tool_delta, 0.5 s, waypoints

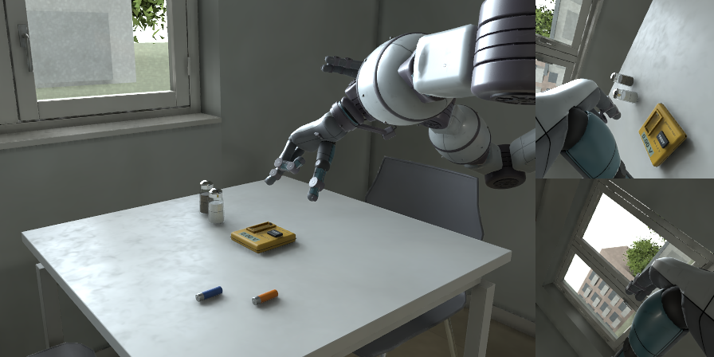R 188 101 1283, -89 -10 -45, -39 -36 85, 119, tips 21 -14 152, 30 130 154, 6 130 155. L 52 311 1040, -44 83 -34, 62 0 -78, 81, tips 21 10 153, 21 -127 154, 9 -54 93. Camera 449, 0 27 96, 100 0 0

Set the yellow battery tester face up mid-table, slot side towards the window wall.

done
